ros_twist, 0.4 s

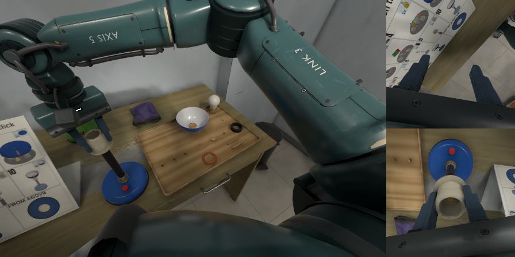R 407 100 226, -1 0 -100, -44 90 0, 38. L 381 361 300, 1 0 -100, -86 -52 -1, 64. Base. Head -22 45. Camera 105 -30 501, 66 -26 -71, -37 -93 0

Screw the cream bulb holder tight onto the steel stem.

right_twist: {linear: {x: 0.000, y: -0.001, z: 0.000}, angular: {x: 0.03, y: -0.01, z: -2.18}}
right_gripper: {position: 0.028}
left_twist: {linear: {x: 0.000, y: 0.000, z: 0.000}, angular: {x: 0.00, y: 0.00, z: 0.00}}
left_gripper: {position: 0.064}
cmd_vel: {linear: {x: 0.000, y: 0.000}, angular: {z: 0.000}}
head: {pan: 0.00, tilt: 0.00}
